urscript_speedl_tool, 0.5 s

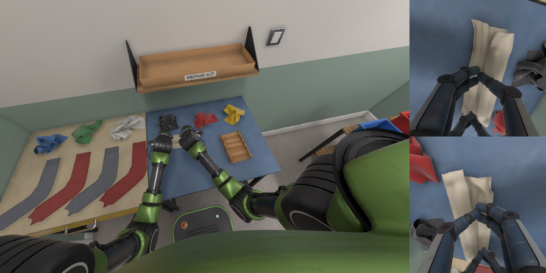R -96 777 455, -5 97 25, 21 25 -94, 0, tips 0 -3 144, 12 5 146, -12 4 146. L -217 778 427, -6 97 24, -23 -25 94, 0, tips 0 7 145, 12 -4 147, -12 -4 147. Base. Camera 1604, 0 85 53, 100 0 0

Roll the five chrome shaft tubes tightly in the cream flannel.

speedl(in_tool([0.000, 0.001, 0.027, 0.01, -0.01, 0.00]), a=5) # right
rq_move(255) # right
set_thumb([0.000, -0.016, 0.008]) # right
set_index([0.000, 0.012, 0.005]) # right
set_middle([0.000, 0.014, 0.005]) # right
speedl(in_tool([0.000, -0.001, 0.028, 0.00, -0.01, 0.01]), a=5) # left
rq_move(254) # left
set_thumb([0.000, 0.001, 0.002]) # left
set_index([0.000, -0.001, 0.002]) # left
set_middle([0.000, -0.001, 0.002]) # left
set_base([0.000, 0.000, 0.000])
